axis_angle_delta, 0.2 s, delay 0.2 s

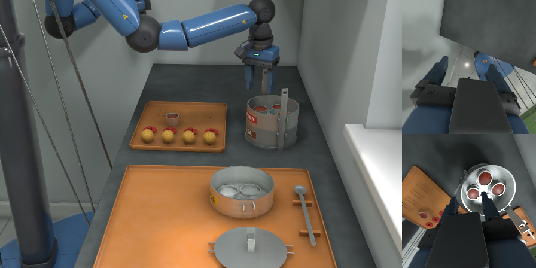R 625 -170 969, 7 7 -100, 75 -66 1, 56. L 303 356 1002, 14 9 -99, 1 -100 -9, 94. Base. Camera 274 -1475 1494, 12 88 -45, 99 -13 0

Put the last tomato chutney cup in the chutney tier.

right position: -9.9 2.3 -2.7; rotation: -0.72 0.70 0.05 5.8
left position: 0.0 0.0 0.0
base: 0.0 0.0 0.0
